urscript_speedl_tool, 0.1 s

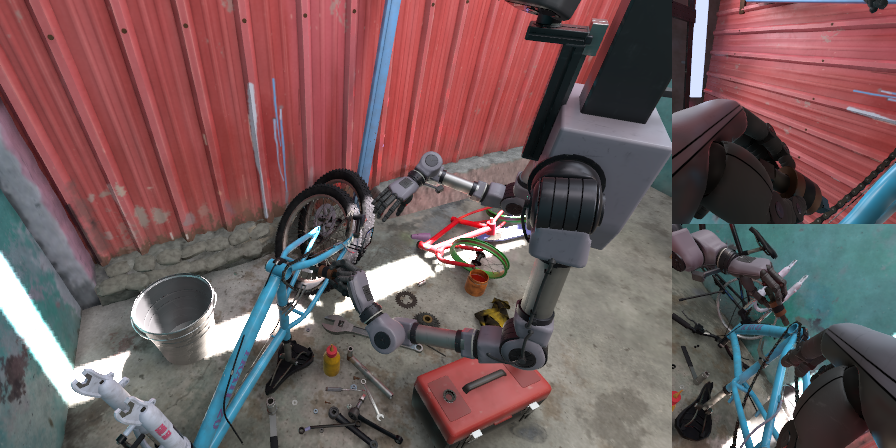R 200 783 1004, -42 89 -15, -60 -40 -69, 96, tips 15 -12 123, 26 105 124, 5 106 125, -16 106 122, -40 102 103. L 5 775 714, -84 16 52, -16 84 -52, 24, tips 16 -29 123, 22 -68 124, 5 -69 124, -12 -43 56, -28 -40 51. Base. Camera 1335, 1 64 77, 100 -1 0

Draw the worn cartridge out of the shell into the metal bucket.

speedl(in_tool([0.000, 0.000, 0.000, 0.00, 0.00, 0.00]), a=5) # right
rq_move(0) # right
set_thumb([0.000, 0.000, 0.000]) # right
set_index([0.000, 0.000, 0.000]) # right
set_middle([0.000, 0.000, 0.000]) # right
set_ring([0.000, 0.000, 0.000]) # right
set_little([0.000, 0.000, 0.000]) # right
speedl(in_tool([0.030, -0.039, -0.035, -0.20, 0.12, 0.65]), a=5) # left
rq_move(230) # left
set_thumb([0.000, 0.000, 0.000]) # left
set_index([0.000, 0.000, 0.000]) # left
set_middle([0.000, 0.000, 0.000]) # left
set_ring([0.000, 0.000, 0.000]) # left
set_little([0.000, 0.000, 0.000]) # left
set_base([0.000, 0.000, 0.00])
